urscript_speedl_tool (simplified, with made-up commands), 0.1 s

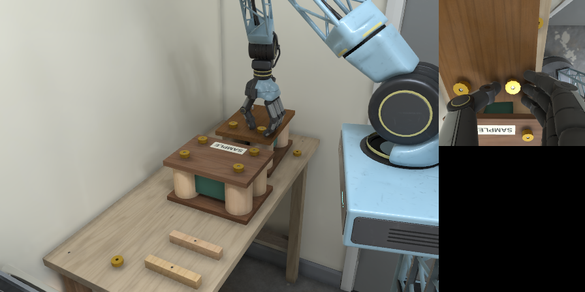R 131 577 1240, 0 100 0, 85 0 -53, 43, tips 0 -34 176, 30 31 178, 0 33 178, -30 32 178. Base. Camera 754, -1 47 88, 100 3 0

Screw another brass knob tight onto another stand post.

speedl(in_tool([0.002, 0.003, -0.004, 0.03, 0.00, -1.79]), a=5)
rq_move(194)
set_thumb([0.000, -0.079, 0.020])
set_index([0.000, 0.043, 0.010])
set_middle([0.000, 0.023, 0.010])
set_ring([0.000, 0.021, 0.010])
set_base([0.000, 0.000, 0.00])
